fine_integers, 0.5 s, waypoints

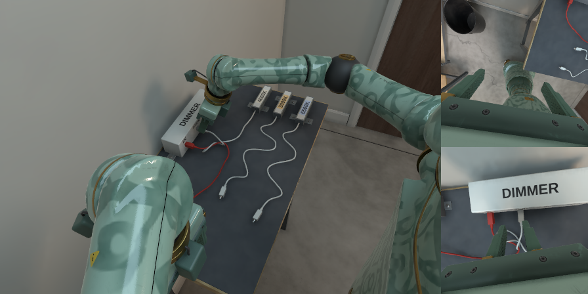R 634 -287 76, 36 5 -93, 12 -99 -1, 31. L 415 161 293, 1 0 -100, 0 -100 0, 110. Base. Camera 272 256 743, 32 -55 -77, -90 -43 -7
63384,-28715,7632,-30526,-1840,-5666,3073,41547,16066,29342,31384,68,79,11000,0,0,0

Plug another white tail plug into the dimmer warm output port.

57352,-21954,9189,-27161,-11658,-4970,3073,41479,16070,29282,31403,61,105,11000,13,1,2
